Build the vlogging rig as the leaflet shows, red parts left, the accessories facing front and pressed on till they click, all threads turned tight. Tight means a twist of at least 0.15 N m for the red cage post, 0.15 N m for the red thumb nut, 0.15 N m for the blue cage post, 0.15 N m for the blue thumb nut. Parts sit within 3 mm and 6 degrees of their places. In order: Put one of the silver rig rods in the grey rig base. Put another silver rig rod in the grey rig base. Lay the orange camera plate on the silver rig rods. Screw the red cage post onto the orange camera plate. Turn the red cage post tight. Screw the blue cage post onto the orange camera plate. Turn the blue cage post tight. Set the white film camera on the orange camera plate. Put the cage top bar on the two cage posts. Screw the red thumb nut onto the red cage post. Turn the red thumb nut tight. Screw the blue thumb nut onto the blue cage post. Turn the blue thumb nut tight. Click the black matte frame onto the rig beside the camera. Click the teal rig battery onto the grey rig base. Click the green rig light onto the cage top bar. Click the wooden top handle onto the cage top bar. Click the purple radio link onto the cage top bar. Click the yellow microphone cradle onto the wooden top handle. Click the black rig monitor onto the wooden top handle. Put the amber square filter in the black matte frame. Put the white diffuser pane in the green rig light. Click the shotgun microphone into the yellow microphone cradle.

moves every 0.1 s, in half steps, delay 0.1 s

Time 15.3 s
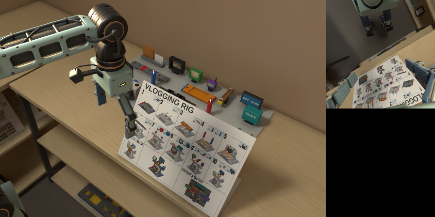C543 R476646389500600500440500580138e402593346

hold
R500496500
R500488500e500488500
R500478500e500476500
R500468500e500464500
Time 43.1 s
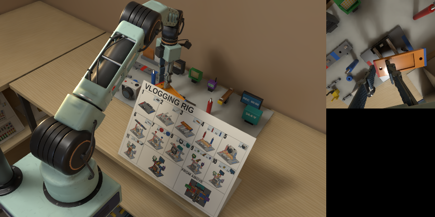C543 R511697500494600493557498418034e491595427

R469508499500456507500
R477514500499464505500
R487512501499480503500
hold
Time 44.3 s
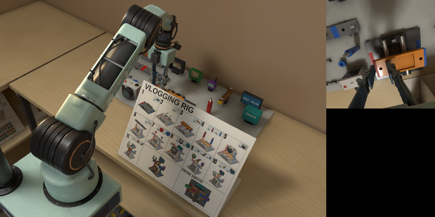C543 R505704499492599491580500440034e492598428

R500506500
hold
hold
R500512500
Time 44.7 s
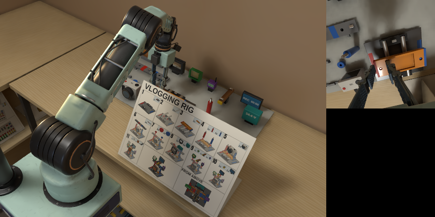C543 R506705499493599491580500440034e492599428

R500526500
R500522500
R500508500500500500510
R499502498500500500509
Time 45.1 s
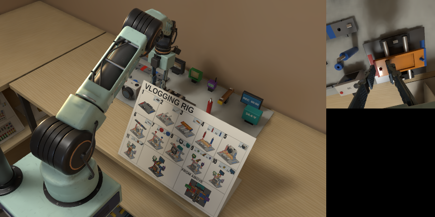C543 R506709500492599491580500440034e492601429

hold
hold
R502496499
R508476498499512498500
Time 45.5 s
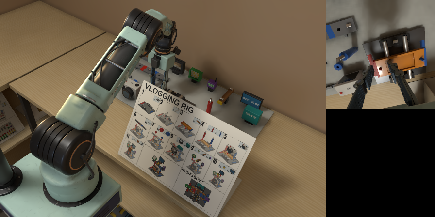C543 R506709499492599491580500440045e492601429

R517456493500528496500
R530456487499550494500e491468489
R541470483496568493500
R544482484496576493500
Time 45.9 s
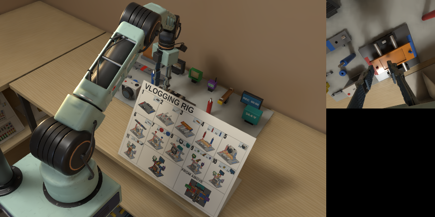C543 R510701497493599492560497420044e491596427

R546486484498580492490
R549488481498586492500
R552488479498590492500
R556488477498594492500
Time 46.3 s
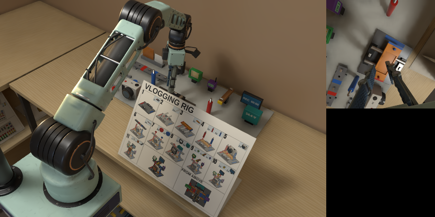C543 R521698494494600494501494400034e492593425

R555490479498594492500
R553490480498592492500
R555488479498594492500
R556488477499596494500
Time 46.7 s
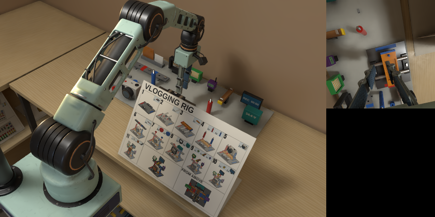C543 R533696489496600496435494424034e493591424

R554488478499592494500
R555488479500592493500
R553488480501594495500
R547490482501582497500e502508503
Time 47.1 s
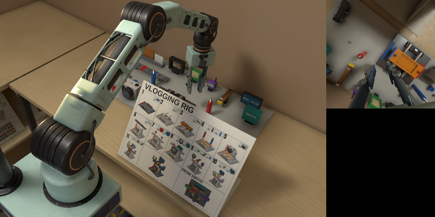C543 R545693484498600498401498486034e494591423

R539494484501568497500
R532496488501558497500
R531496486501554497500
R531496486501554497500
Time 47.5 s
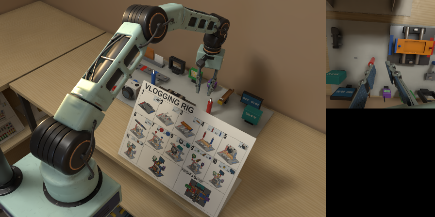C543 R553692481499600499407499536034e495593423

R531498489501552497500
R529504490501548497500
R524508490502542499500
R515506494502524499500
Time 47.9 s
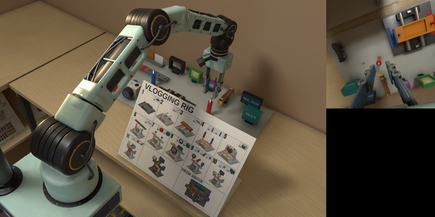C543 R559692478500600500427500568034e497595423

hold
hold
hold
R500520500
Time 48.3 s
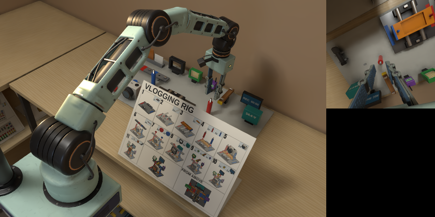C543 R561692478500600500432500573034e497596423

R500540500
R500558500
R500564500
R499554498
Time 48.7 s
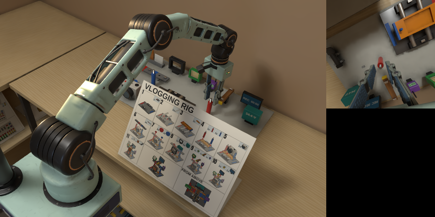C543 R561702478500600500432500573034e498599424

R500538500
R500520500
R500508500500500500466
hold
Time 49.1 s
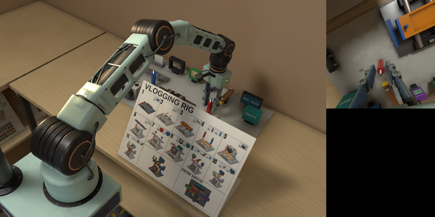C543 R561709478500600500432500573034e500604426

hold
hold
hold
hold
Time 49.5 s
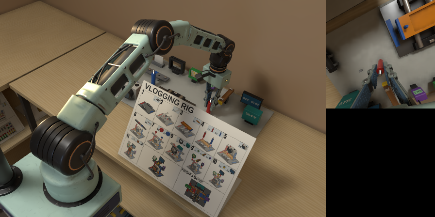C543 R561709478500600500432500573019e500604426

R500494500
R500470500
R500444500
R500422500
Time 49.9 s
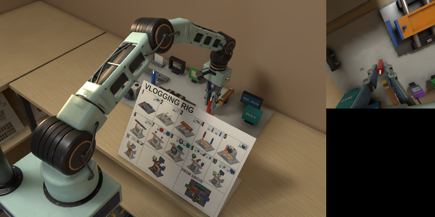C543 R561705478500600500432500573018e499602425

R498414501500498500500
R494412501500490500500
R487416505498478501500
R471438510498450501500
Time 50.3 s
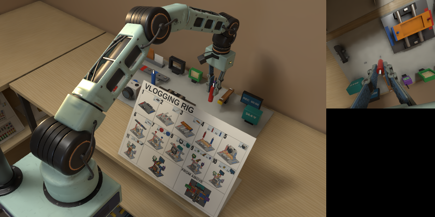C543 R560686478501600500428500569018e497593422

R458468515498422501500
R450488518498408501500e477476497
R450498518498406501500
R450504518500404500500
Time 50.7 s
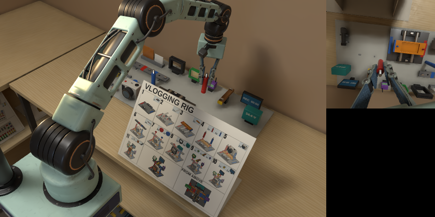C543 R551680481500600500402500518018e493587420

R450504518501402502500
R450504518501404502500
R450504518500404500500
R448504519500404500500
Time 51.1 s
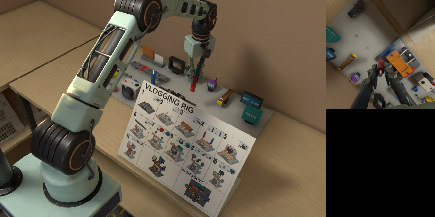C543 R540681485500600500415500448018e491582418

R447502517498404501500
R452502517500406500500
R452504517500406500500
R451504515500404500500e493494500
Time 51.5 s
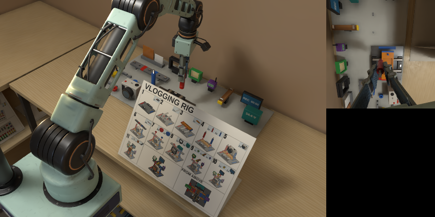C543 R529681489500600500472500404018e489580417

R450504518501404502500
R450504518500404500500
R452502517500406500500
R450504518498404501500
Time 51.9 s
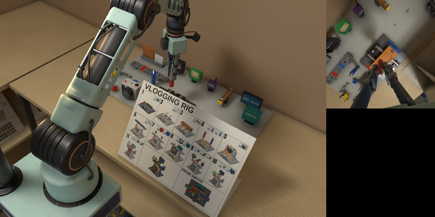C543 R518682492501600500543500410018e488579417

R452504517498406501500
R461504516501422502500
R469502511501438502500
R475502508501450502500
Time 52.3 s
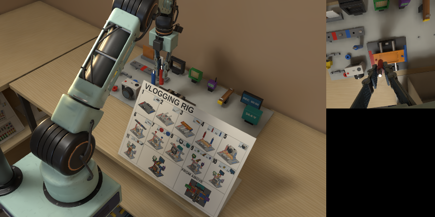C543 R508683496500600500588500453018e489580417

R476506507500458500500e525512495
R482514506500468500500e542522492
R490520503500478500500e541526495
R494516501501488502500e526518497
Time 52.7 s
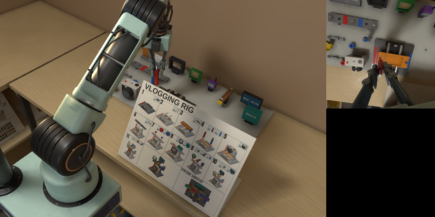C543 R504685497500600500598500481018e494582416

R497504502e509506499
Re502500499
hold
R502504499
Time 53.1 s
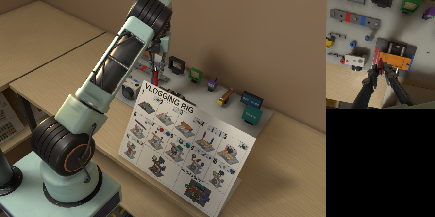C543 R504686498500600500599500484018e497585416

R502518499
R500532500499500503500
R500532500
R500526500
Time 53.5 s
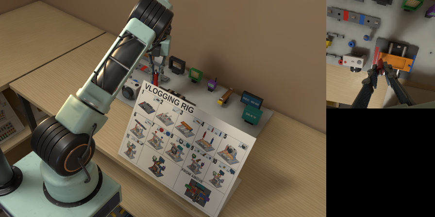C543 R504691498498600500599502484018e498586417

R500518500
R500514500
R500514500
R500516500
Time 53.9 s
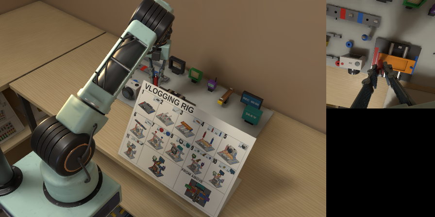C543 R504695498498600500599501484018e499589418

R500510500
hold
hold
R497502499499548498500
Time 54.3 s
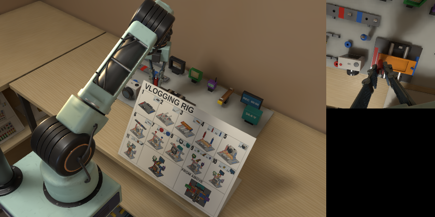C543 R504697497499600500599501484018e499590418

R497502499501596497500
R497502499499616498500
R498502501499618498500
R498502501499618498500
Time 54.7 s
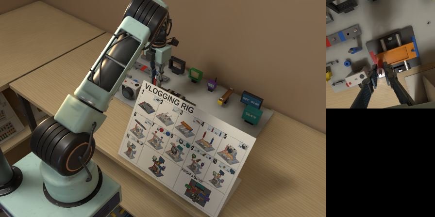C543 R504697498499600501566501425018e495587419

R498502501500616500500
R498500501498618501500
R498500501498616501500
R500500500500616500500
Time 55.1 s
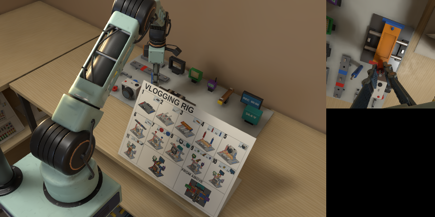C543 R503697498500600501484501401018e488585422

R500500500500616500500
R501500502500618500500
R501500502500616500500
R501500502500614500500
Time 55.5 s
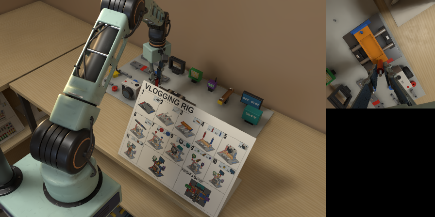C543 R503697498500600501413501450018e481584424

R503500501500616500500
R503500501500618500500
R502500499500616500500
R502498499502616499500
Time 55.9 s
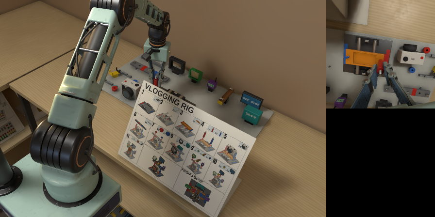C543 R504697498501600500406500535018e474584427

R502498499502616499500
R502498499500616500500
R502498499500616500500
R502498499502614499500
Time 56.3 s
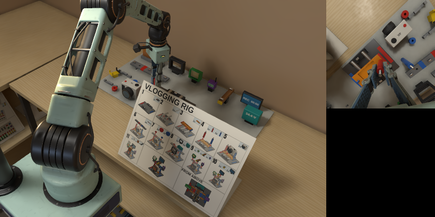C543 R504697498500600499467501594018e468585430

R502498499502616499500
R502498499502616499500
R502498499502614499500
R502498499501614497500
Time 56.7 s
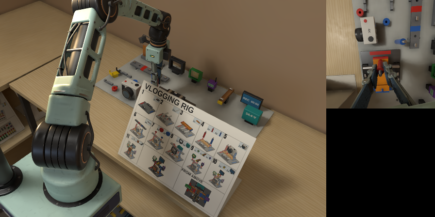C543 R504697498499600499551501586018e462587432

R502496499501618497500
R502496499501616497500
R502496499501618497500
R502496499501616497500
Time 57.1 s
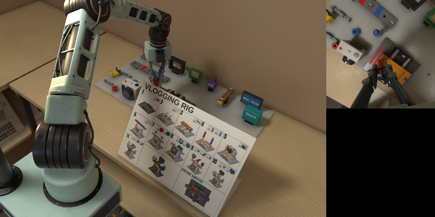C543 R503697498499600500599501515018e457590434

R502496499501608497500
R502496499501566497500
R502496499501522497500
hold
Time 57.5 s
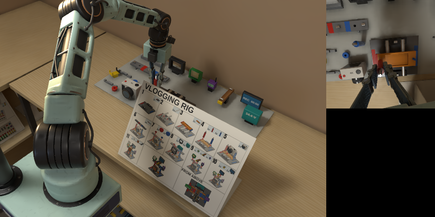C543 R503697498499600500589501454018e452593436

hold
R502496499499500498515
hold
R502498499
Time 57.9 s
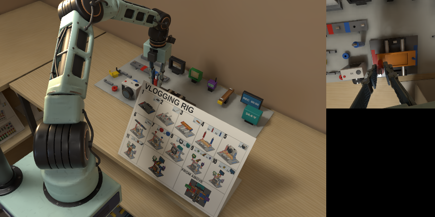C543 R504697498500600500588500453025e452593436

R498502501500500500500
R497504499500474500500
R497504499500426500500e511492496
R500502500500394500500
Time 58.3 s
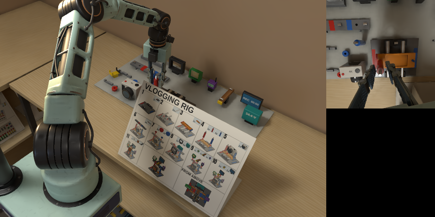C543 R503697497500600500594500467034e452592436

R500500500498384501500
R502500499498384501500
R501500502500386500500
R499498503500384500500
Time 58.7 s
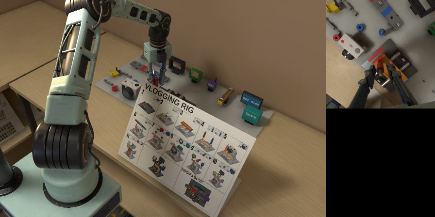C543 R504697497500600500586500551034e458589434

R500500500500382500500
R501500502500384500500e525492492
R501500502498384501500
R498500501498386501500
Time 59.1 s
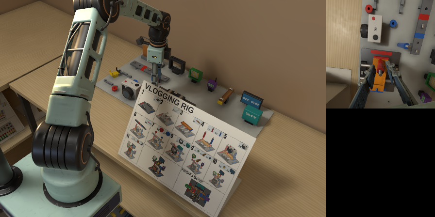C543 R504697498500600500515500599034e463587431

R500500500500384500500
R500500500500384500500
R498500501500384500500
R498500501498386501500
